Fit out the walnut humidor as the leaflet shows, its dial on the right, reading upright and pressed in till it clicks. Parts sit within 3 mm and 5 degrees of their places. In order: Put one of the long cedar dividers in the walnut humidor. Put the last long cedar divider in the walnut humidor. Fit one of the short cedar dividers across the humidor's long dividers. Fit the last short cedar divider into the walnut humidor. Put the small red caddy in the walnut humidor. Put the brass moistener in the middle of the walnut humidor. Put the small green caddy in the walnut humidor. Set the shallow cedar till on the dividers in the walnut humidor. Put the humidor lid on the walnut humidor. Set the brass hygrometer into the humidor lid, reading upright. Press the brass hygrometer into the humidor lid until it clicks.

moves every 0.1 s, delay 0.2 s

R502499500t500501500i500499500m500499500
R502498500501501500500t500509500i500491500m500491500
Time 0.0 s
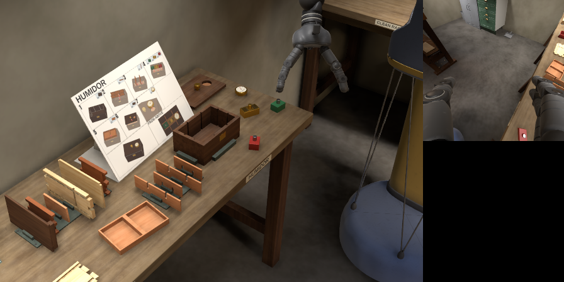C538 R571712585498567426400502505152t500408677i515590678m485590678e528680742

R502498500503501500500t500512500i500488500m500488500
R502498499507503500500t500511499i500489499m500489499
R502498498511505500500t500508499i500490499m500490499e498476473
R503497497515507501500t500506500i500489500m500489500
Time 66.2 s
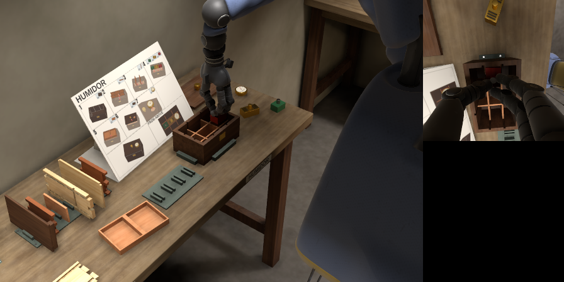C538 R503765631501600500572499431000t500487676i515514678m485504675e598638657

R502503497
R502502497
R501501498498500497500
R499501500495500494500
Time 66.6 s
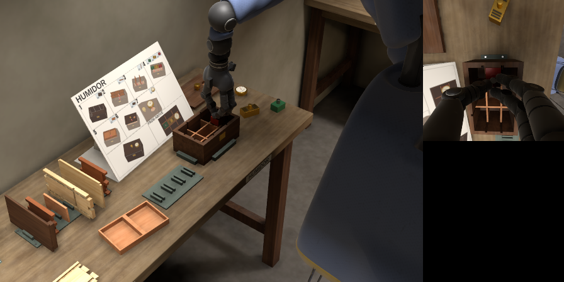C538 R504767630497600503575505434000t500487676i515514678m485504675e600638658

R496502501495500494500
R497504500496500495500
R499505500498500497500
R500505500
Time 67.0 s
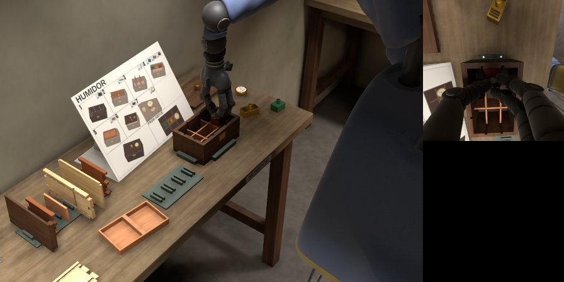C538 R503768630504600498575496434000t500486677i515513678m485504675e597639658

R500504499
R500504498
R499504499
R499505499e495502499
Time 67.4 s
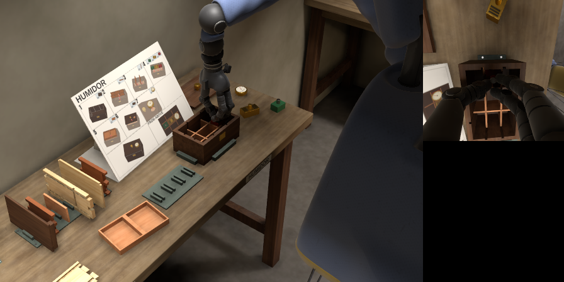C538 R503771631505600496575493434000t500486677i515513678m485504675e595641657

R500505499e496502499
R500503498e497504500
R500501498500500500500
hold
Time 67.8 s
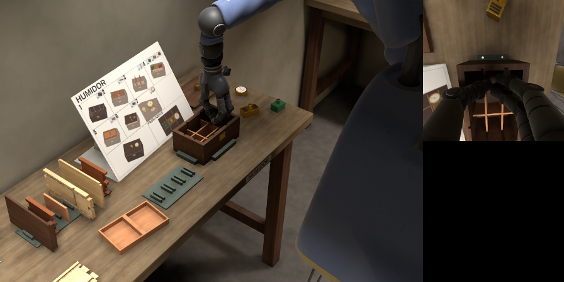C538 R503774631506600496575493434000t500486677i515513678m485504675e594641657

hold
hold
Rt500503499i500494498
Rt500501500i500499500
Rt500498500i500501500m500502500
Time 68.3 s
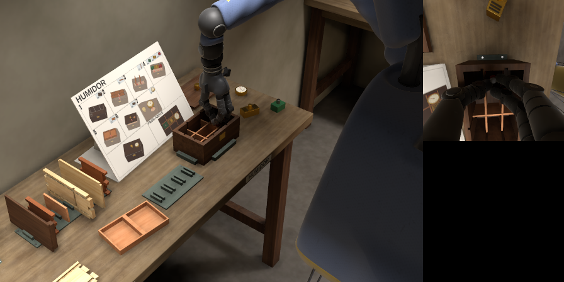C538 R503774631506600496575493434000t500486677i515513678m485504675e594642657

Rt500497500i500503500m500503500
Rt500496499i500503499m500505500
Rt500493500i500506499m500510501
Rt500492500i500504499m500511502
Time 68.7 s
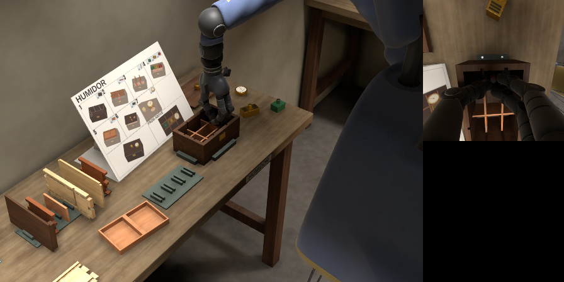C538 R503774631506600496575493434004t500485677i515516679m485505675e594642657

Rt500492501i500502500m500509502
Rt500492502m500506502
Rt500492502
Rm500502501
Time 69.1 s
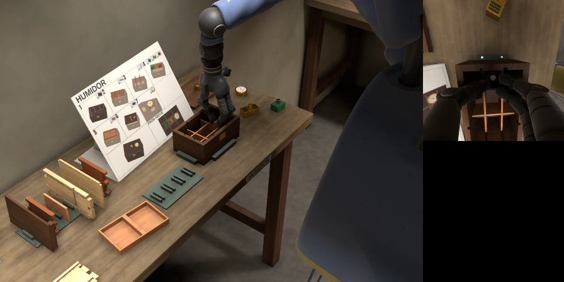C538 R503774630506600496575493434014t500481675i515520678m485516677e594642657

Rt500492503
R499496500t500491503
R499491500m500501500
R499483499
R501472498t500503500
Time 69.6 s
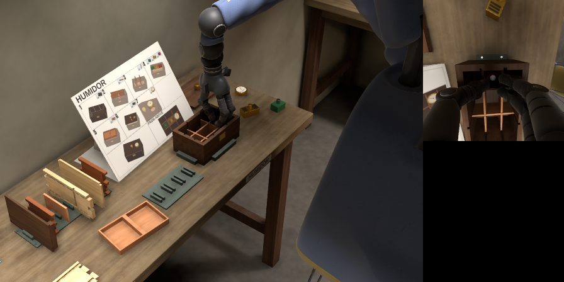C538 R503773630506600496575493434018t500479676i515520678m485519678e594642657

R507467504505502505500t500506499
R518471514512506514500
R530480526515511519500e571494514
R539489535515515520500e578504514
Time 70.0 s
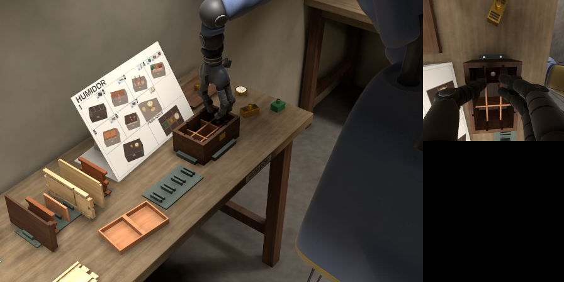C538 R503764632503600499574497433021t500476677i515520678m485519678e599637657

R541496541509516514500e572512512
R541501544498516502500t500501500e554514508
R535505542488515492500e531512505
R528509535482512485500e506512504
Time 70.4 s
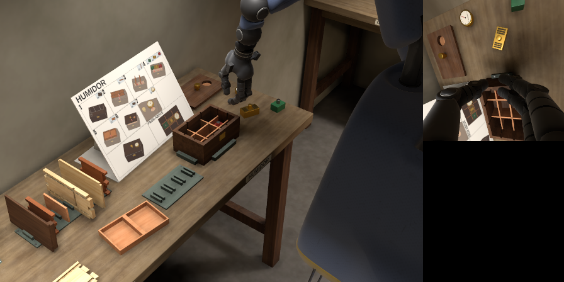C538 R518759646480596519557527422019t500478677i515520678m485520678e629636662

R520512525483508485500e489510503
R512517515488505489500e484511503
R507519506493503494500e486512503
R503516501
